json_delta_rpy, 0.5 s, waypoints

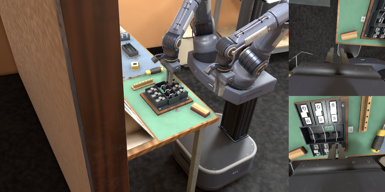R 419 17 939, 0 0 -100, 1 -100 0, 8. L 341 289 1027, 0 0 -100, -1 -100 0, 20. Base. Camera 1146 1092 1915, -36 -67 -64, -88 48 0

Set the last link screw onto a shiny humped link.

{"right": {"position": {"x": 0.1, "y": 0.2, "z": -10.1}, "rotation": {"roll": -0.3, "pitch": 0.2, "yaw": 0.4}, "grip": 0.00}, "left": {"position": {"x": 0.2, "y": 0.3, "z": 0.0}, "rotation": {"roll": 0.2, "pitch": 0.1, "yaw": -0.4}}, "base": {"forward": -0.1, "left": 0.4, "turn_left": 0.0}}
